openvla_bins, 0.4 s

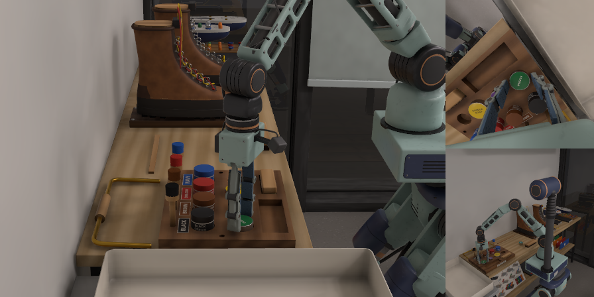R 36 129 1393, -1 93 37, -38 34 -86, 60. Base. Camera 687, 1 -93 -37

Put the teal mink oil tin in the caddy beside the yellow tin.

127 91 152 128 128 128 111 128 128 128
